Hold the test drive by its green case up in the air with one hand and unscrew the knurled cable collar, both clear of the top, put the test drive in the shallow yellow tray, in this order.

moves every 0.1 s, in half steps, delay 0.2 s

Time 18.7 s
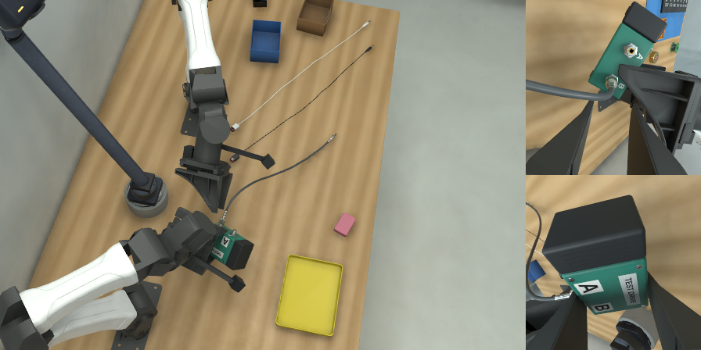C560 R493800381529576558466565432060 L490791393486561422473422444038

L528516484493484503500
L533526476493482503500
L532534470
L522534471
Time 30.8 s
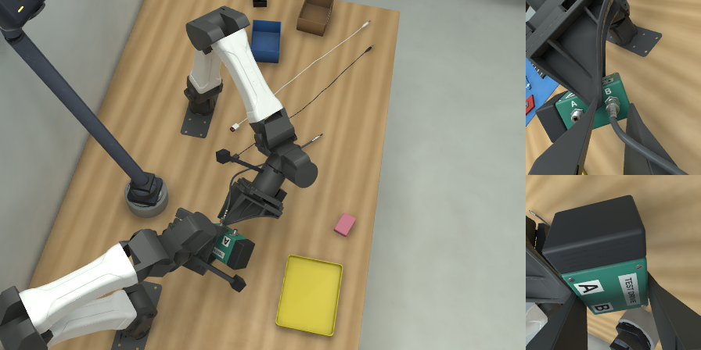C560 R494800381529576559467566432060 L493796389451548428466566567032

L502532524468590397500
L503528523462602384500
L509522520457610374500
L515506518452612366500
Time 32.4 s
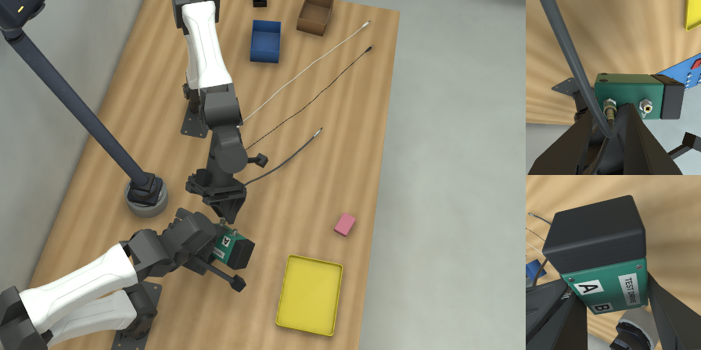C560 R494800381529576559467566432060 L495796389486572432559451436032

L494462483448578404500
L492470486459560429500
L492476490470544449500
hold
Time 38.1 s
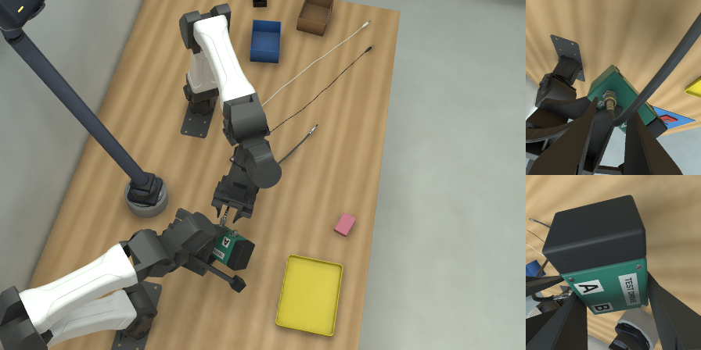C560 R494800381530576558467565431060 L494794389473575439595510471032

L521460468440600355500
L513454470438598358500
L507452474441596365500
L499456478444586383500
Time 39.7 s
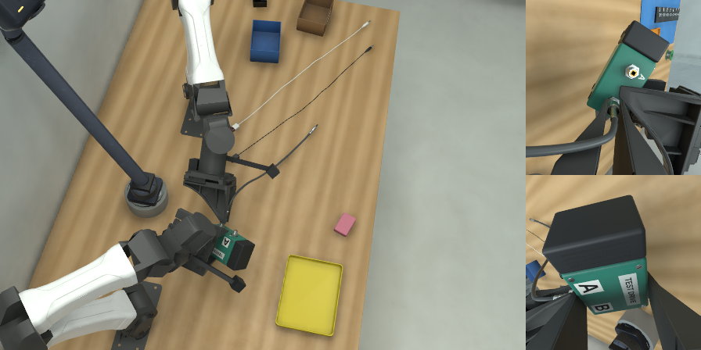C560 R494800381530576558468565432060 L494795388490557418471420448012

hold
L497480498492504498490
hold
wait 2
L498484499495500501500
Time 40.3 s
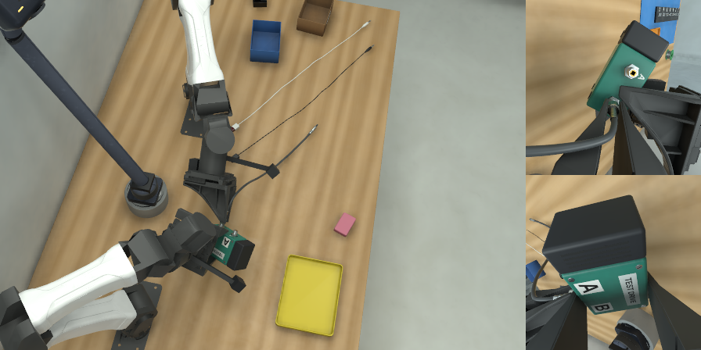C560 R494800381530576558468565432060 L494795388490557418471420448012

L503496507505482519500
L507510516519460539500
L506518522530438562500
L504522528543422584500
L494524529552410608500
L484522530558400628500
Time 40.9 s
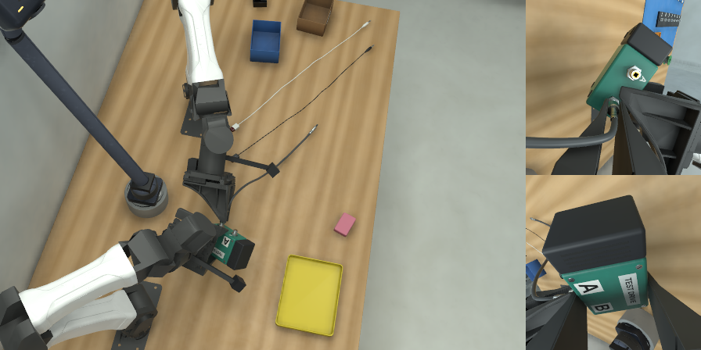C560 R494800381530575559468566432060 L494795389491559420484419443012

L477518531562394638500
L471512529564392643500
L468506525563392645500
L469500521563392645500
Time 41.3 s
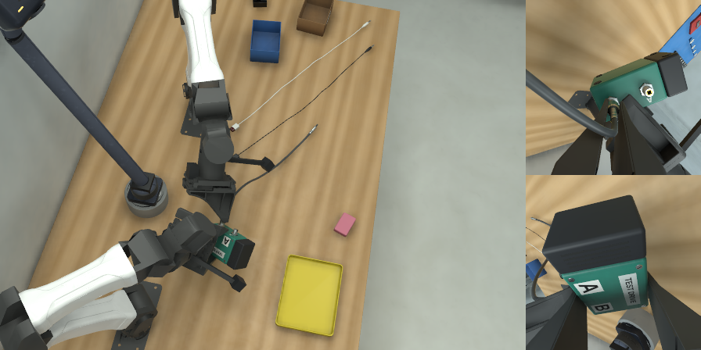C560 R494800381530575559468566432060 L494795389489569429543439434012

L469494516563392645500
L471488510563392645500
L473484507561394644500
L476480502560394645500
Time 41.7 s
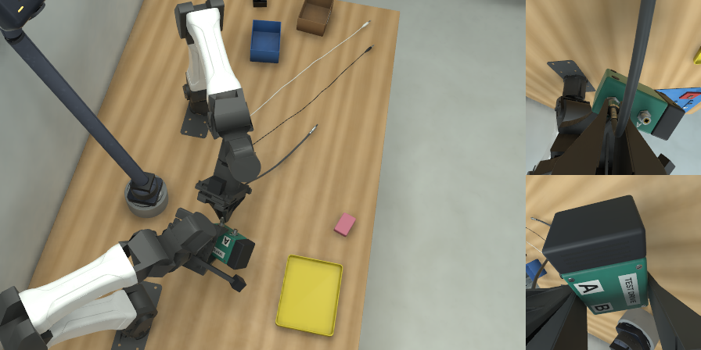C560 R494800381530575559468566432060 L494796389476575438591496460012

L484482492554396644500
L492482486550398642500
L497468486544400641500
L499456486537404636500
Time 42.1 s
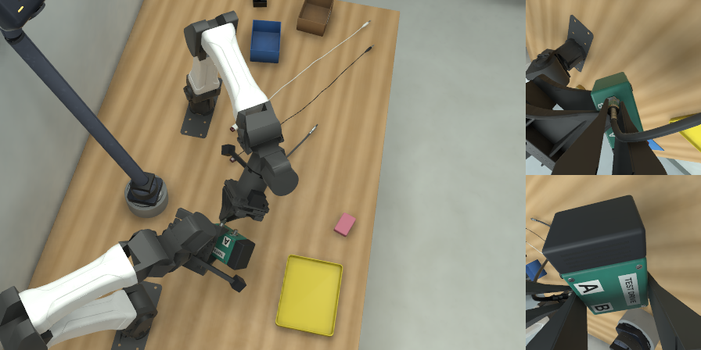C560 R494800381530575559468566432060 L493796389461570441582556512012

L500456488534408630500
L502458492531416619500
L504462498526430600500
L501468503522444581500
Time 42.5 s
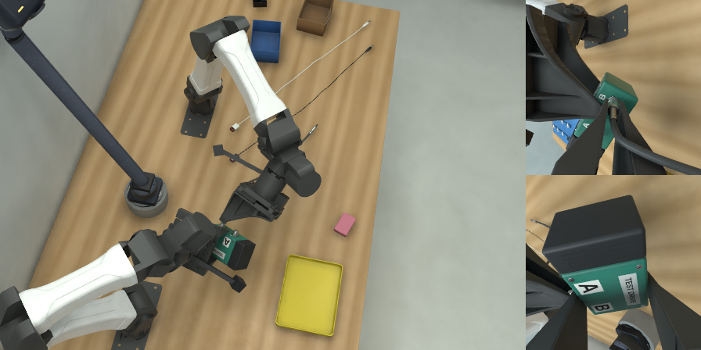C560 R494800381530576558468565432060 L493796389451557434522581555012

L501474505513462559500
L498482511508478537520
L499500513504498509500
L499518518500516484500
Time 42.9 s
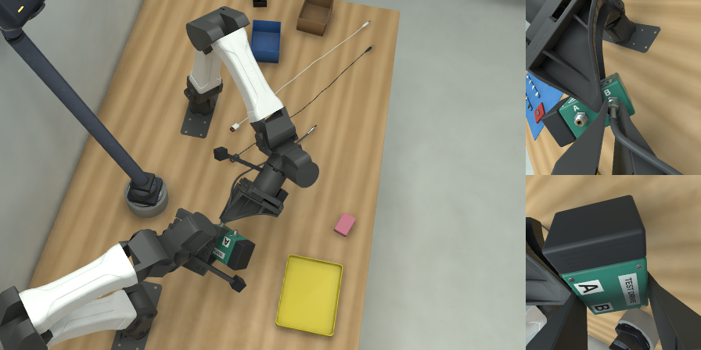C560 R494800381530576558468565432060 L493795389452548427471570565012

L495526520493536456500
L495528520485554435500
L501530517476574411500
L507530520470588394500
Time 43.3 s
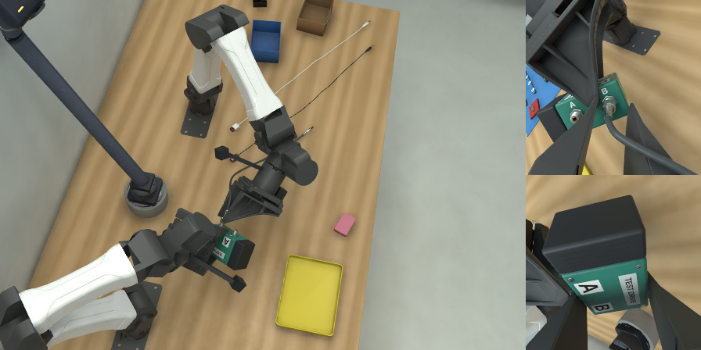C560 R494800381530576558468565432060 L493796390451548428472570566032

L507528520464600381500
L510524518460608371500
L515508518456610364500
L521494512453608357500
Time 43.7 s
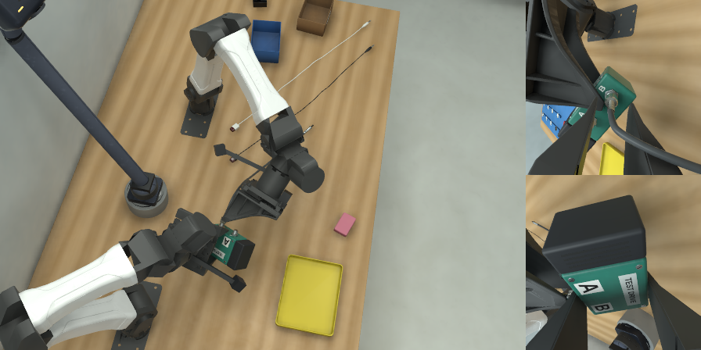C560 R494800381530576558468565432060 L494796390452559435525580554032

L528494503450606354500
L535488493445604350500
L537472485441604350500
L538468479441604350500
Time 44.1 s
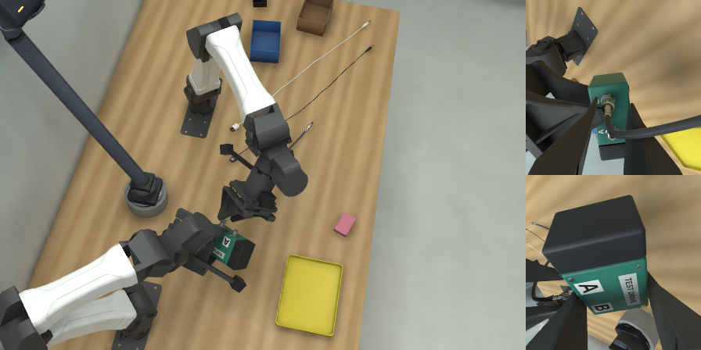C560 R494800381530576558468565432060 L494797390461571441584554511032

L535472477442602351500
L533472473444602352500
L526468472442600351500
L520458470440600352500
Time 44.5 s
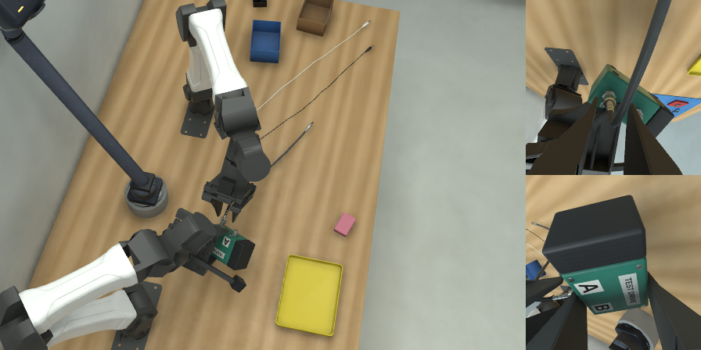C560 R494800381530576558468565432060 L494794389478574437591492459032

L513454470440598355500
L507452474441596362500
L500456477445586381500
L492462481452576401500
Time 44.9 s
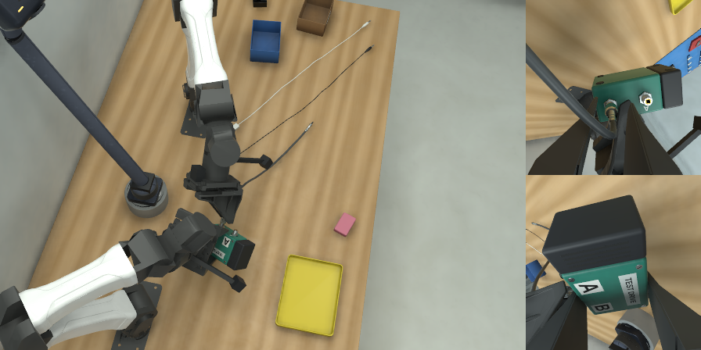C560 R494800381530576558468565432060 L495795389490569428542437434032

L491468488462560428500
L491474492470544449500
L494476494
hold
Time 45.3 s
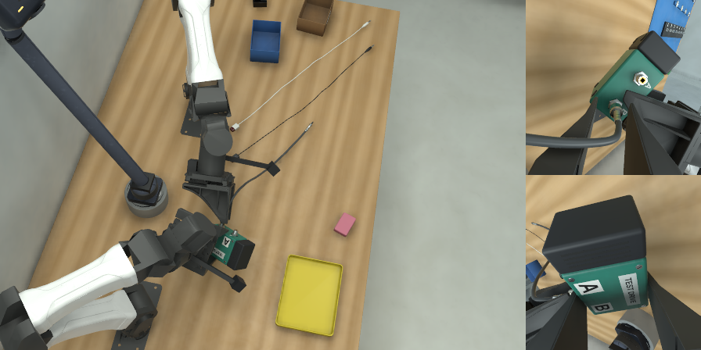C560 R494800381530576558468565432060 L495796389492559420485420442032

hold
hold
L500484500491504495477
hold
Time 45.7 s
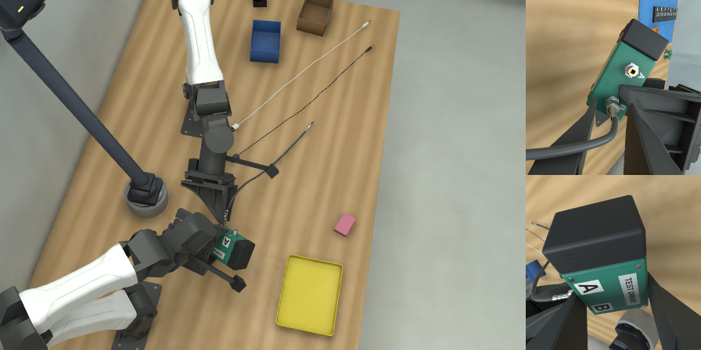C560 R494800381530576558468565432060 L494795388490556417470419449032

hold
hold
hold
hold
L498482499492504498490
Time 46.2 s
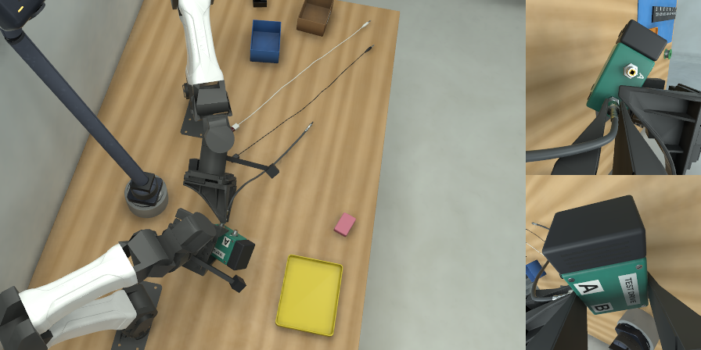C560 R494800381530576558468566432060 L494795388490556417469420450012

hold
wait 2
L498484499495500501500
L503498507506482517500
L508512514519462539500
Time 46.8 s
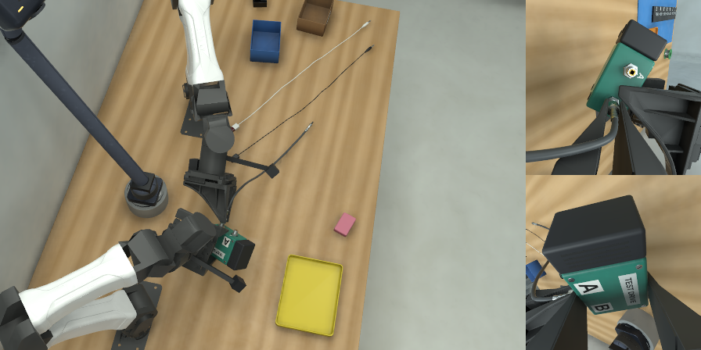C560 R494800381530576558468566432060 L494795388490556417469420450012

L507520520532440563500
L505524526544424587500
L494526529554410609500
L486524531559402627500
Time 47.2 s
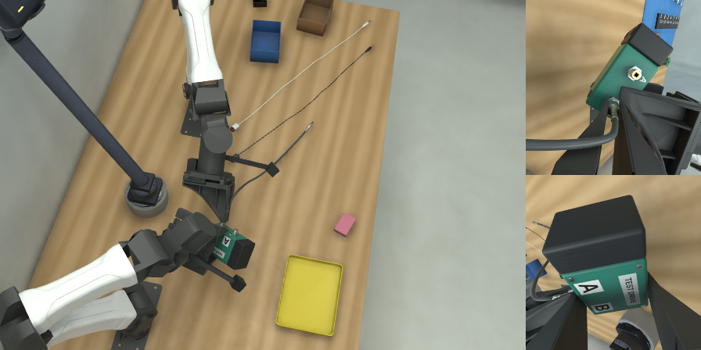C560 R494800381530575559468566432060 L494795389491559419486419443012

L478520529563396636500
L472514527563392640500
L471508525564392643500
L469502521563392645500
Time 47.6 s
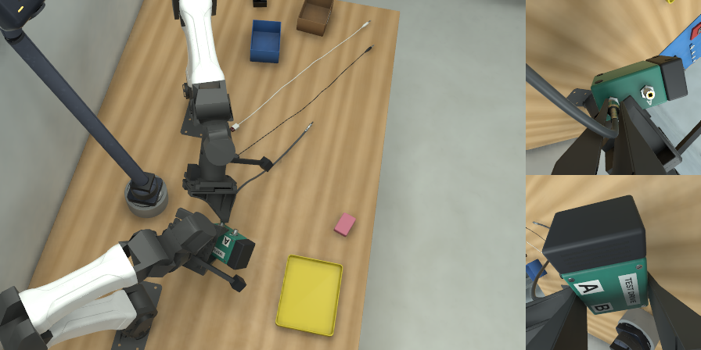C560 R494800381530575559468566432060 L494795389488570430549442434012

L469498516563392645500
L471492510561392644500
L471488506561394644500
L477484500558394644500
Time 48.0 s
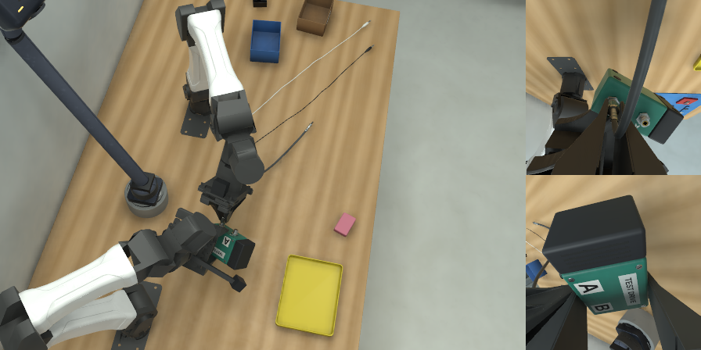C560 R494800381530575559468566432060 L494796389475575439593502464012

L484486492555396645500
L490486485551398645500
L496472484546400642500
L499458486537404636500
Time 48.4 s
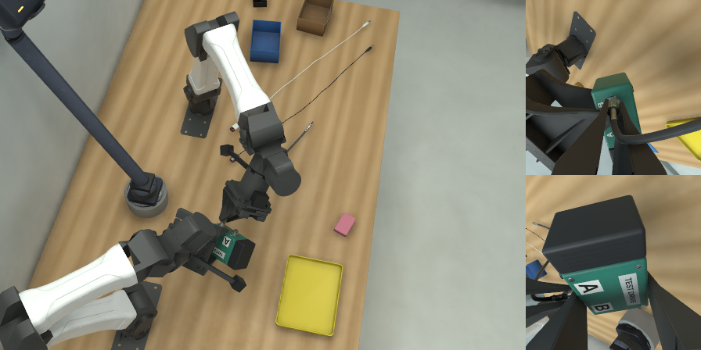C560 R494800381530575558468566432060 L493796389460569440579559516012

L501458487534410630500
L502460492531418619500
L502462497526430600500
L501468503522444581500
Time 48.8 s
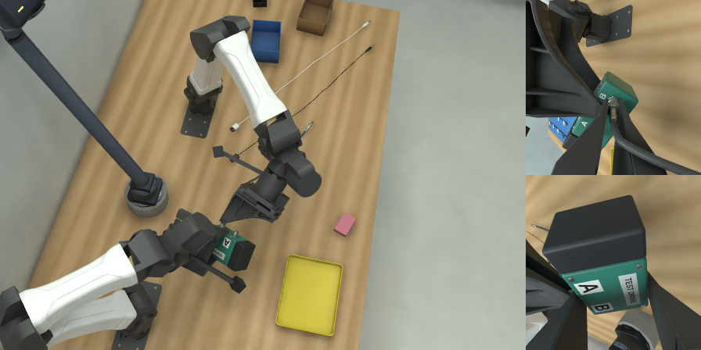C560 R494800380530576558467565431060 L493796388451556433516581556012

L499472506513460559500
L498480511508478537520
L499498513504498509500
L500518516499516483500
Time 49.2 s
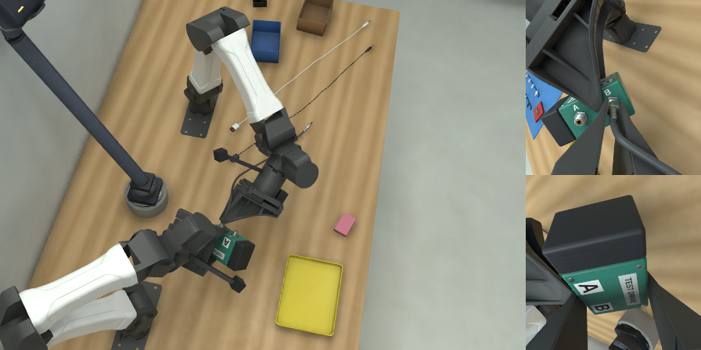C560 R494800381530576558467565431060 L493796389452548427471570565013

L496526519493536456500
L496528519485554435500
L501528517476572411500
L505528519470588394500
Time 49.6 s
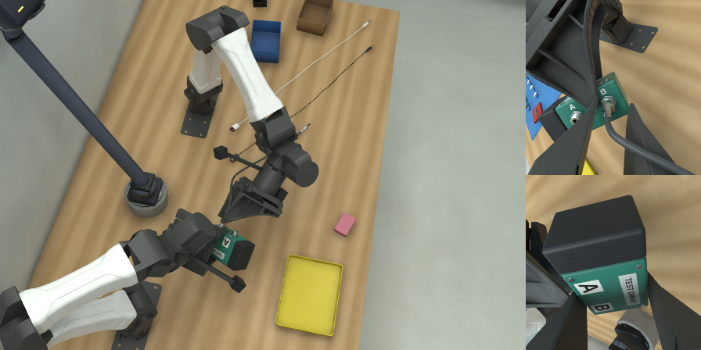C560 R494800381530576558467565431060 L493796390451549428479573565032

L505526519464600381500
L510522518460606371500
L516506516457608365500
L522494513453606360500
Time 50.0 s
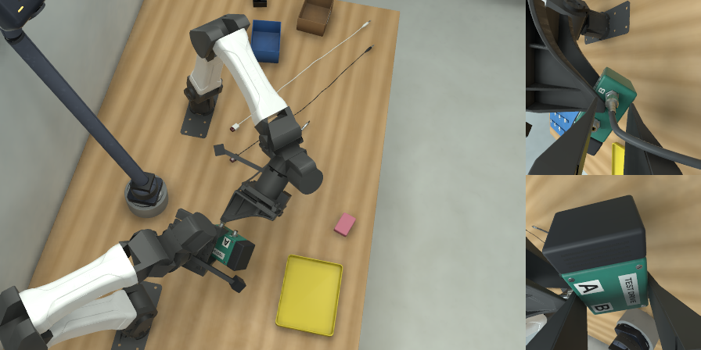C560 R494800381530576558467565431060 L494796389453560436536580548032

L530490504449604355500
L536482494444604352500
L538470488441604350500
L536470482441602350500
